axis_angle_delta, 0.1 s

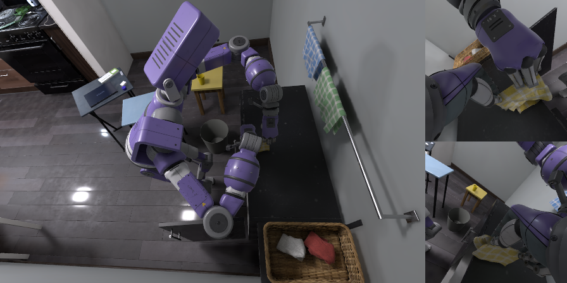R 367 -35 928, 1 12 -99, 1 99 12, 0, tips 14 36 125, 17 50 125, 3 50 126, -13 47 122. L 459 -37 928, -1 7 -100, 1 100 7, 0, tips 15 -38 124, 19 -52 126, 5 -52 126, -12 -47 122. Base. Camera 349 -537 1750, -14 52 -84, 99 3 -15

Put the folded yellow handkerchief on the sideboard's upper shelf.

right position: -0.2 -1.3 -1.2; rotation: 1.00 -0.06 0.00 1.1; thumb: 0.4 2.7 -1.1; index: 0.2 -1.4 -0.5; middle: 0.2 -0.8 -0.4; ring: 0.0 0.0 0.0
left position: 0.0 -1.3 -1.2; rotation: 0.93 -0.37 0.00 1.4; thumb: 0.3 -2.2 -0.9; index: 0.1 1.4 -0.6; middle: 0.0 0.7 -0.4; ring: 0.0 0.0 0.0
base: 0.0 0.0 0.0
